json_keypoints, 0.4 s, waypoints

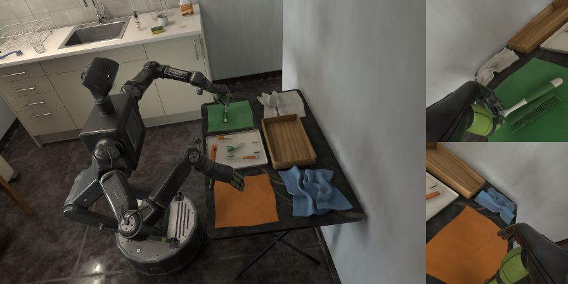R 495 -286 125, 0 0 -100, 100 0 0, 96, tips 15 -12 123, 21 106 124, 4 106 125, -13 107 122, -28 104 102. L 505 377 47, 20 -1 -98, -98 3 -20, 6, tips 14 -37 124, 24 -57 125, 6 -58 125, -10 -43 56, -22 -42 51. Base. Camera 576 -1039 1029, -10 74 -66, 99 0 -15
{"right": {"points": [494.9, -285.7, 245.2, 436.6, -285.6, 125.4, 552.6, -285.6, 125.1], "thumb": [14.9, -12.0, 123.1], "index": [21.1, 105.6, 124.2], "middle": [3.9, 106.3, 125.3], "ring": [-12.6, 106.7, 121.6], "little": [-28.2, 104.3, 102.2]}, "left": {"points": [481.1, 377.9, 164.5, 492.6, 377.5, 44.4, 517.7, 376.8, 49.5], "thumb": [14.4, -36.6, 124.1], "index": [23.6, -56.8, 125.3], "middle": [6.2, -57.6, 125.0], "ring": [-10.1, -43.3, 55.6], "little": [-21.9, -41.8, 50.7]}, "base": [0.0, 0.0, 0.000]}

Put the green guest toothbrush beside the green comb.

{"right": {"points": [495.0, -285.9, 245.1, 436.8, -285.8, 125.2, 552.8, -285.8, 125.0]}, "left": {"points": [477.3, 385.7, 154.1, 491.6, 385.5, 34.5, 511.2, 384.9, 38.6], "thumb": [16.0, -47.7, 120.5], "index": [22.3, -50.3, 122.9], "middle": [5.4, -52.1, 123.3], "ring": [-10.4, -42.7, 55.8], "little": [-21.2, -41.0, 51.2]}}
